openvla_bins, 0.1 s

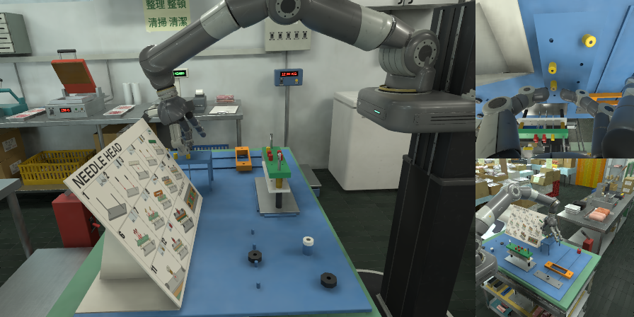R -158 -24 964, 28 90 32, 7 -36 93, 18, tips 0 -22 158, 30 125 157, 0 19 160, -30 124 157. Base. Camera 458, -3 -94 -35

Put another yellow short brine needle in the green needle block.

128 131 129 128 128 128 30 128 128 128 128 128 128 128 128 128 128 128 128 128 128 128
